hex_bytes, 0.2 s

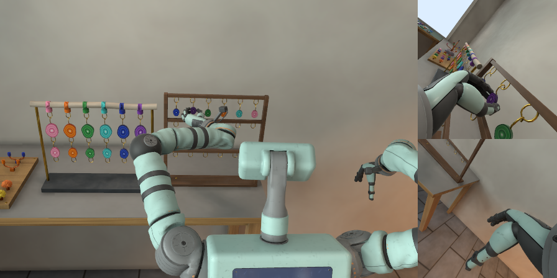R 530 683 1016, 0 100 0, -8 0 100, 81, tips 13 -10 103, 18 89 104, 3 90 105. L -28 574 1301, -7 0 100, 100 0 7, 20, tips 13 -19 104, 18 -52 106, 3 -51 106. Base. Camera 1707, 3 47 88, 100 -6 0

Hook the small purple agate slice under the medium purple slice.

80080080080080080000080080080080080080080080080082E7F47BD800800800F4180B78E7ED8018507E97FF7DE7EE800800800
